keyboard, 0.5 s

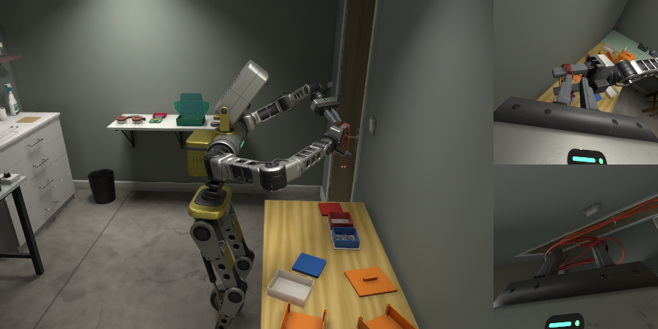R 413 535 1497, 63 -4 78, -14 98 16, 54. L 372 487 1503, 38 49 -78, -90 0 -44, 16. Base. Camera 1801, 0 41 91, 100 1 0

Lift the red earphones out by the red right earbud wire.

R> k34 e2 l43 L> a26 f11 w29
